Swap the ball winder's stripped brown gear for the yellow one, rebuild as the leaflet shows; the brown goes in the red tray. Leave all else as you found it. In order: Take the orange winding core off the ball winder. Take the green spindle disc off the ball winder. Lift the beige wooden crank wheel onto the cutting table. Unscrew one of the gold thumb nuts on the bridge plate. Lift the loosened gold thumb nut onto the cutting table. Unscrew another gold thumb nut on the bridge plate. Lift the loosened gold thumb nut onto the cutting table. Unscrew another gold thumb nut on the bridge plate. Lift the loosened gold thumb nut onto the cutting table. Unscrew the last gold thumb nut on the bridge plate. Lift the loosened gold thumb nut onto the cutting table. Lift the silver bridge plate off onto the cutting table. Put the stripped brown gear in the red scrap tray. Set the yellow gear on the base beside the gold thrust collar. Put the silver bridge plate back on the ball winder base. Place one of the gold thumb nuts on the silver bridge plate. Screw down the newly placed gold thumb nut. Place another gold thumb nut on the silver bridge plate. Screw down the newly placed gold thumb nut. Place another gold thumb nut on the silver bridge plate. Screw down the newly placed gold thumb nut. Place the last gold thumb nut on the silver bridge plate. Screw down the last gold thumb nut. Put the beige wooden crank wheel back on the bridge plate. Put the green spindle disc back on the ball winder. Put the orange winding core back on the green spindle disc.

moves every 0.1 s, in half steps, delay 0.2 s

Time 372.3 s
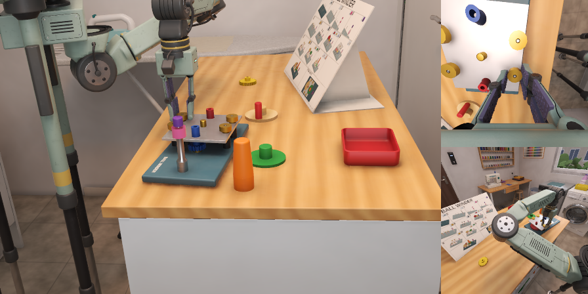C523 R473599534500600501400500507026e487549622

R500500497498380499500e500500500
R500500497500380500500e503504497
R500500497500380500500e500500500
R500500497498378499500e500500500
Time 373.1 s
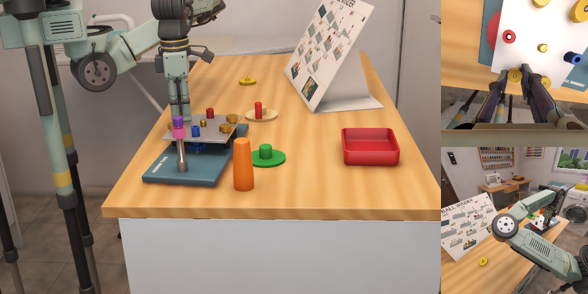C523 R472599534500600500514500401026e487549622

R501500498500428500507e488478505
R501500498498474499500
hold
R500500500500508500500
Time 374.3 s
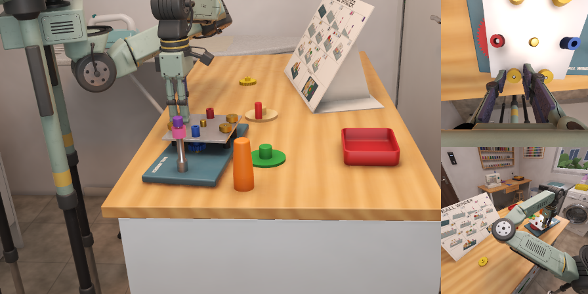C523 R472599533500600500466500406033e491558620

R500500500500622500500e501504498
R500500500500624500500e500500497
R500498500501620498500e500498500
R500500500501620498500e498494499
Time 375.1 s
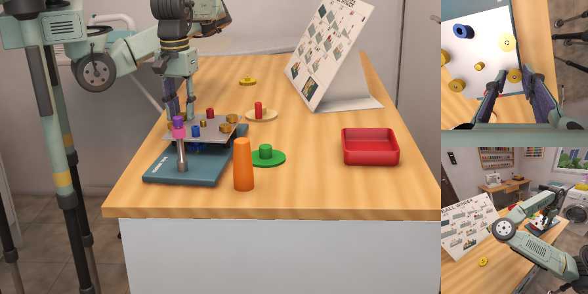C523 R472599533500600500416500554033e491558619

R500500500500620500500e500500500
R500500500500620500500e497494503
R500500500500620500500e501504498
R500500500500622500500e501506498
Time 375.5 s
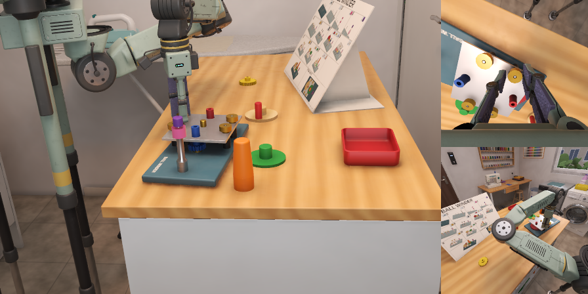C523 R472599533500600500488500599033e491558620

R500500500500622500500e497496500
R500500500501622498500e498494499
R500500500501620498500e501500498
R500500500500612500486
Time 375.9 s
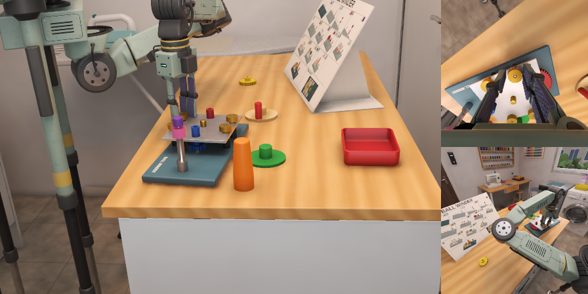C523 R472598533500600500570500571033e491558620

R500500500500572500500
R500500500500526500500
R500500500
hold
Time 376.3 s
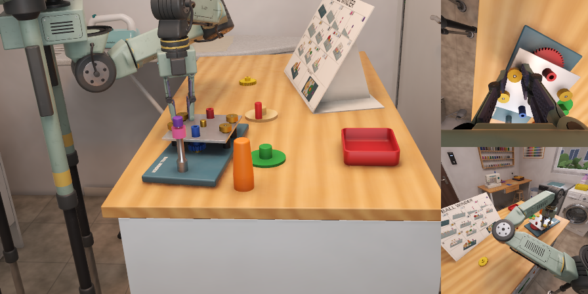C523 R472599533500600500599500514027e492561619

R500500500500498500492
R500500500500490500500
R500500500500450500500e487468512
R500500500500406500500
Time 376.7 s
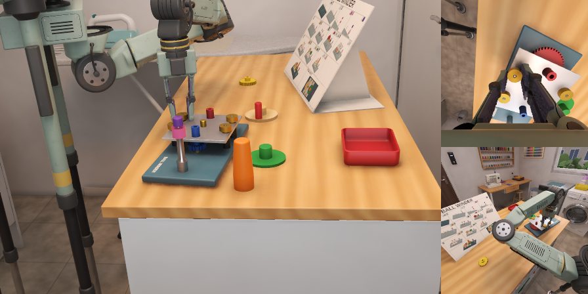C523 R472599533500600500599500515026e492561618

R500500500500386500500
R500500500500380500500
R499500502500380500500e484470507
R499500502500380500500e500500500
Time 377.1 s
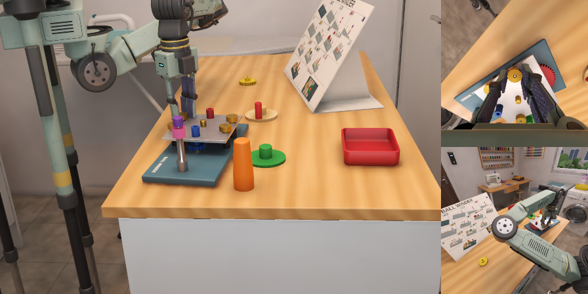C523 R472599533500600500567500574026e488552621

R497500500499380502500e504506498
R498500499499382502500e499496502
R498500499499378502500e500500500
R498500499499378502500e507514498
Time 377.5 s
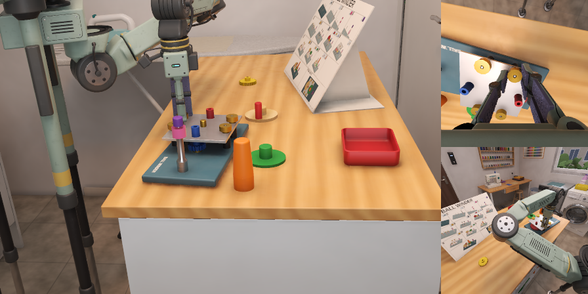C523 R473599533501600500486500599026e487549622

R498500499499378502500e505512497
R498500499499378502500e498500499
R498500499500378500500e500502500
R498500499500380500500e504506498
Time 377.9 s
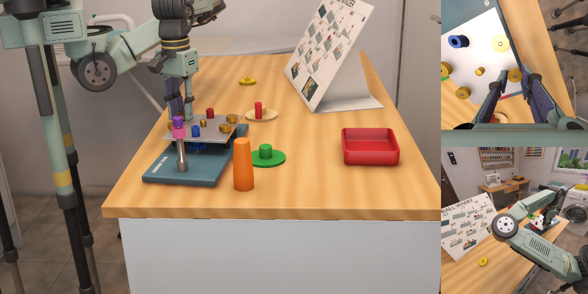C523 R473598534500600500413500550026e487549622

R497500497498380499500e500500500
R497500497498378499500e499498502
R500500497497380500500e501504498
R500500497499378502500e502502501
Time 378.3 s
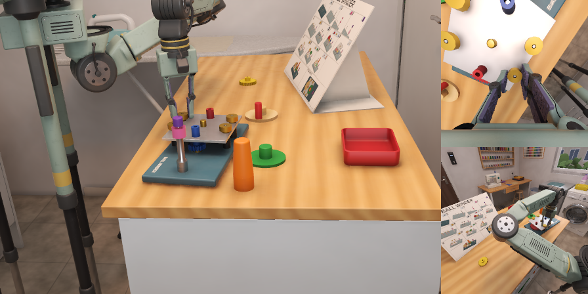C523 R472598534500600500406501465026e487549622

R500500497499380502500e500500500
R500500497498380499500e503504500
R500500497498380499500e503504500
R500500497498380499500e499498502
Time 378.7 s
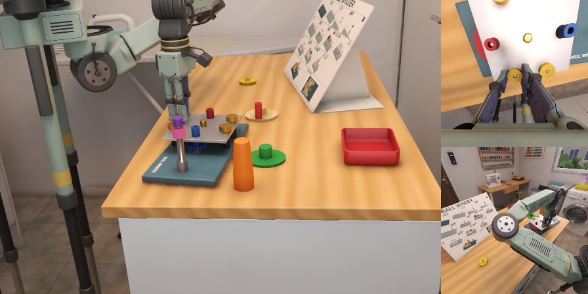C523 R472598534500600500469500405026e486549622

R500500497498378499500e500502500
R501500498497386500500e492488503
R501500498499428502500
R501500498500474500500
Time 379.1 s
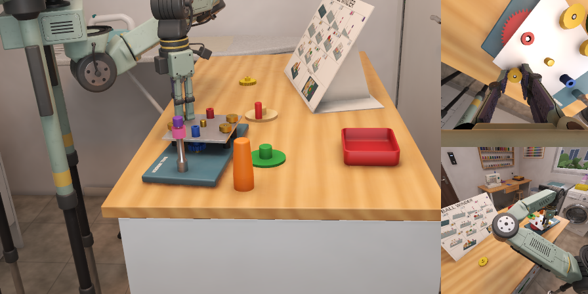C523 R472598534500600501554500416026e487549622

hold
hold
R501500498500500500510
R501500498500500500507
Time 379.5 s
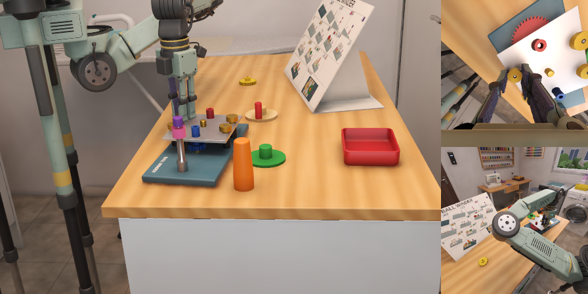C523 R472598534500600500571500429026e485546623

hold
hold
R500500500500508500500
R500500500500550500500
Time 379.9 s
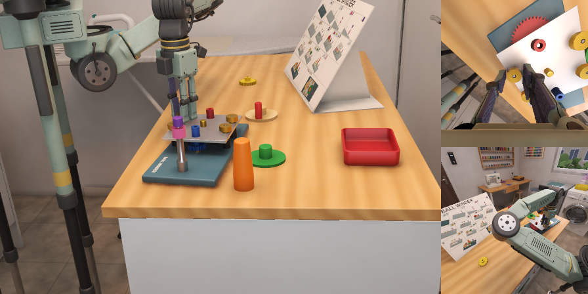C523 R472598533500600500571500430033e485546622

R500500500500594500500e528554489
R500500500500614500500
R500500500500622500500e520542489
R500500500500620500500e508516494
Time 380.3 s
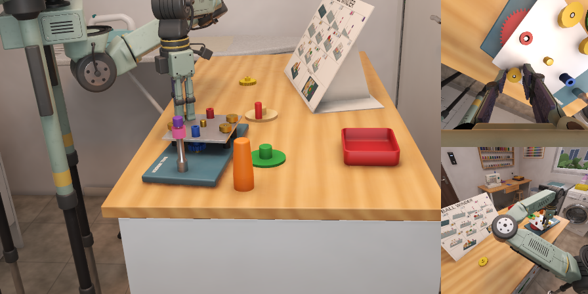C523 R472598533500600500532500405033e488552621

R500500500500620500500e501502498
R500500500500620500500e501504498
R500500500498620499500e503508497
R500500500498620499500e498498499
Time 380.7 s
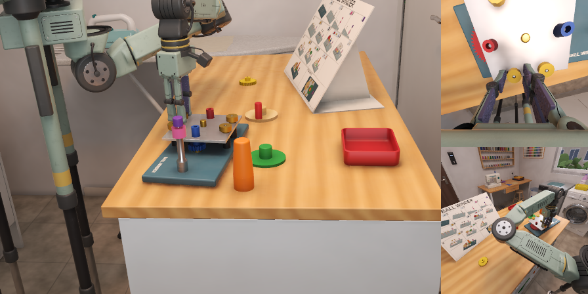C523 R472598533500600500446500416033e491557620

R500500500500620500500e496490502
R500500500500620500500e500500500
R500500500500620500500e500500500
R500500500500618500500e501502498
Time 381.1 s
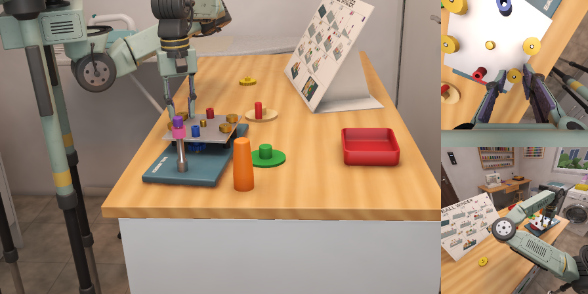C523 R472598533500600500401500490033e491557620

R500500500501620498500e503504500
R500500500500622500500e500498500
R500500500500620500500e496492505
R500500500500620500500e501504498
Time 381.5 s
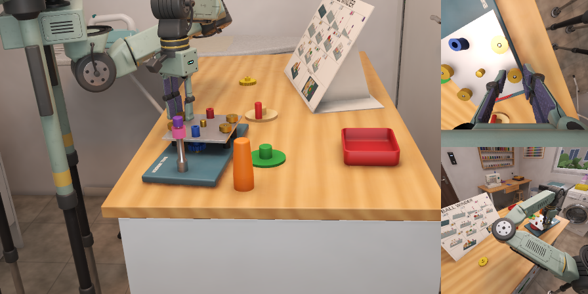C523 R472598533500600500430500571033e491558619

R500500500500622500500e501504498
R500500500500618500500e500500500
R500500500500622500500e500500500
R500500500500622500500e499496502
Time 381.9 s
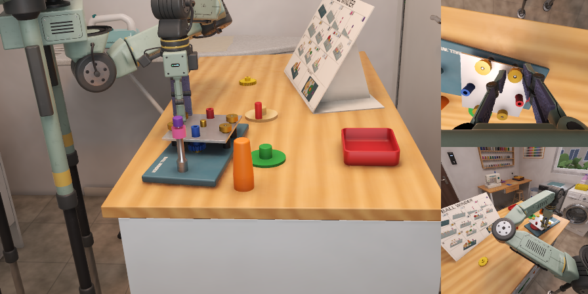C523 R472598533500600500510500599033e491558619

R500500500500622500500e496492502
R500500500500620500500e501504498
R500500500500614500486
R500500500500570500500
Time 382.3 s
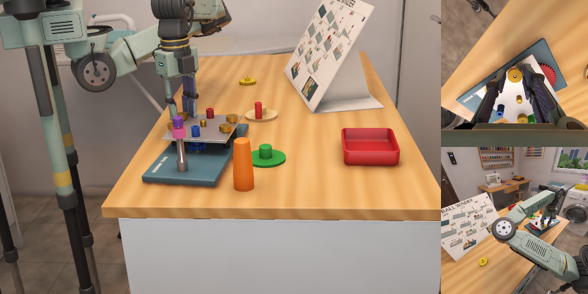C523 R472598533500600500584500554033e491557620

hold
R500500500500504500500
hold
R500500500500500500492
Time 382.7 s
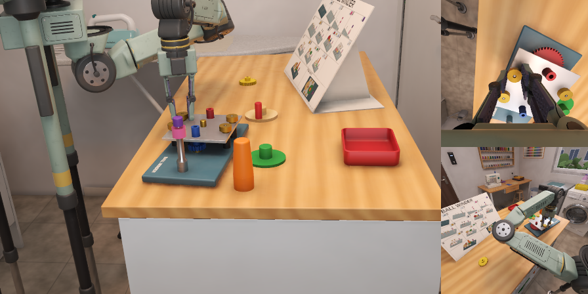C523 R472598533500600500599500514026e492562618

R500500500500492500500
R500500500500450500500
R500500500500404500500e477448517
R500500500500386500500
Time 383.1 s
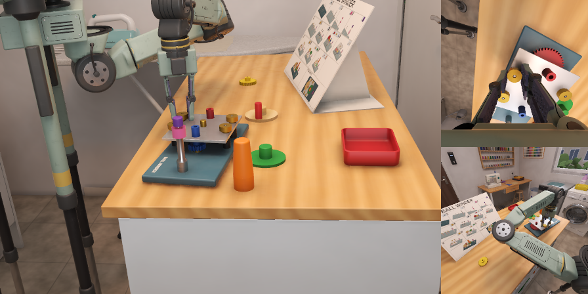C523 R472598533500600500598500521026e492562618

R500500500500380500500
R498500499500380500500e484466507
R498500499500378500500e496490502
R498500499500380500500e504506498
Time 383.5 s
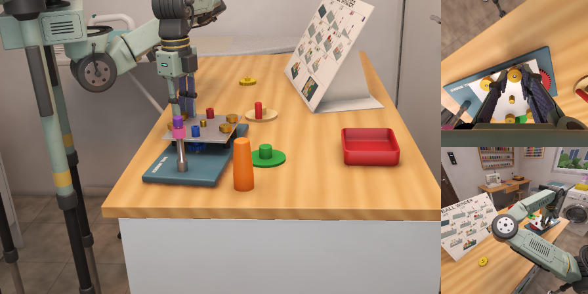C523 R473598533500600500549500587026e487550622

R498500499500380500500e501502498
R498500499500380500500e503504497
R498500499500378500500e504506498
R498500499500378500500e500498500
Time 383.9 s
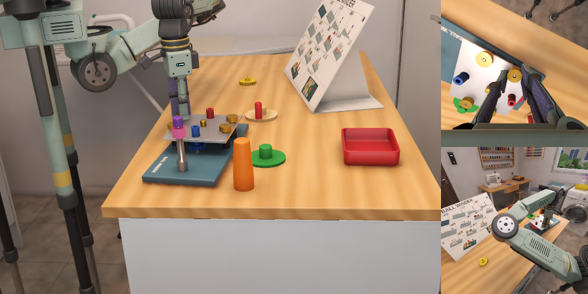C523 R473598534500600500464500593026e487549622

R498500499499382502500e499498502
R498500499499380502500e503506500
R500500497500380500500e501502498
R500500497500380500500e500498497
